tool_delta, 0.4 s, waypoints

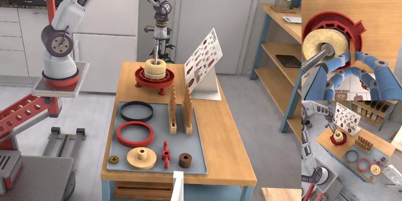R 82 674 1608, 0 100 2, 0 -2 100, 3, tips 18 -8 146, 18 11 147, -18 4 145, -18 -5 145. Base. Camera 859, 3 53 85, 100 -5 0

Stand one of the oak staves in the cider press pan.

R500500499500500500502t500498500i500501500m500502500r500498500 B500500500
